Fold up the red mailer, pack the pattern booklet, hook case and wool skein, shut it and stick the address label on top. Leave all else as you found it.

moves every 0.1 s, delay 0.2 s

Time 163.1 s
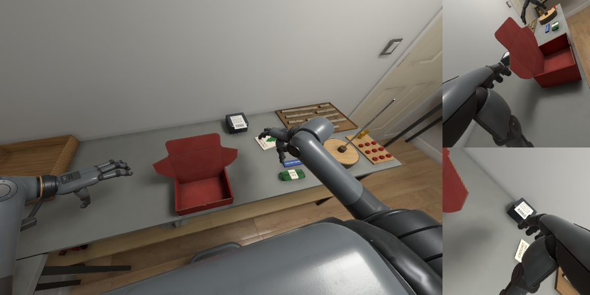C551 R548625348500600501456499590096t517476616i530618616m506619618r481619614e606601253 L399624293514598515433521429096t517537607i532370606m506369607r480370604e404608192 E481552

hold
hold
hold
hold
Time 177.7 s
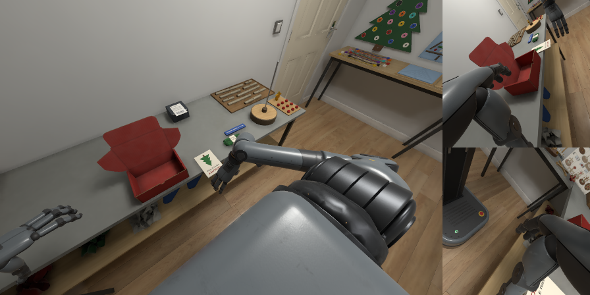C552 R508657324502597523432518429096t517484621i529609622m506609624r482608620e598588294 L384624258509598519458521412096t517537607i532370606m506369607r480370604e420608164 E463552

R497504503529475496500t500509501i499491501m500494500r501494500
R497504504528476496500t500507501i499492501m500493500r501492500
R497504504527476496500t500507500i499494500m500494500
R498505505527476496500t500506500i500495500m500494500r501494500
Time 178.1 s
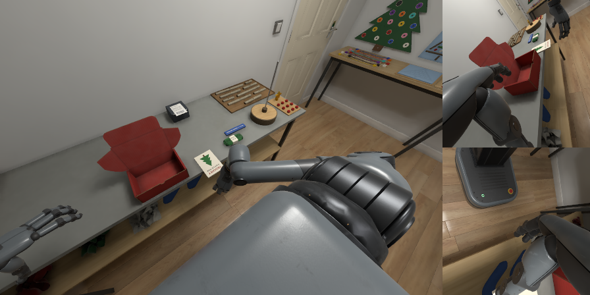C551 R506659326492578562463555425088t517495623i528598625m506600624r483600621e598586295 L384624258509598519458521412096t517537607i532370606m506369607r480370604e420608164 E463552

R498505506527476497500t500505500i500495500m500494500r501494500
R498505506527476497500t500506500i500495500m500492500r501492500
R498505506527476496500t500506500i500495500m500495500
R498507506527476496500t500506500i499493500m500493500r501495500
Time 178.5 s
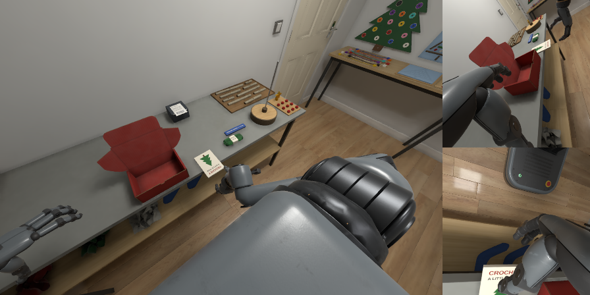C552 R504660330470549582491584446074t517502623i528592625m506592624r483592621e599587293 L384624258509598519458521412096t517537607i532370606m506369607r480370604e420608164 E463552

R497513508523480497500t500505500r500495500
R497519508517485498500t500507500i499493500m500493500r501492500
R497520506509491499500t500505500r500495500
R498517504t500507500i499493500m500493500r501494500
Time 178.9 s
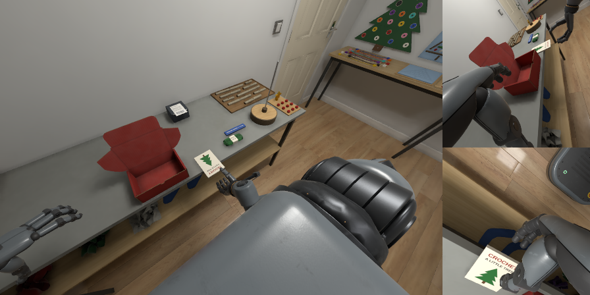C551 R502663333445521581509598481059t517509623i527584625m506585624r484585621e600589290 L384624258509598519458521412096t517537607i532370606m506369607r480370604e420608164 E463552

R499510502t500510500m500490500r500495500
Rt500504500i500495500m500495500r500495500
Rt500503500i500495500m500495500r500495500
Rt500503500i500495500r500495500
